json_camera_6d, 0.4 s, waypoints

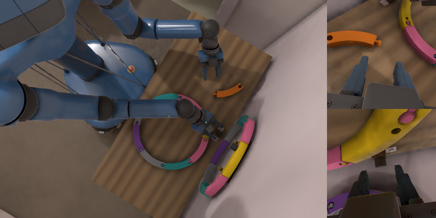R 227 96 1400, 65 44 62, 53 -84 4, 47. L 205 -144 1387, 12 72 68, -98 18 -1, 47. Base. Camera 1462, 0 -5 -100
{"right": {"position": [0.227, 0.096, 1.400], "rotation": [-0.543, -0.308, 0.781, 0.534, -0.845, 0.038], "gripper": 0.047}, "left": {"position": [0.205, -0.144, 1.387], "rotation": [0.127, 0.667, -0.734, -0.984, 0.175, -0.011], "gripper": 0.047}, "base": [0.000, 0.000, 0.000]}

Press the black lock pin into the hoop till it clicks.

{"right": {"position": [0.227, 0.096, 1.401], "rotation": [-0.543, -0.309, 0.781, 0.535, -0.844, 0.037], "gripper": 0.047}, "left": {"position": [0.207, -0.155, 1.389], "rotation": [0.126, 0.662, -0.739, -0.984, 0.177, -0.009], "gripper": 0.047}, "base": [0.000, 0.000, 0.000]}
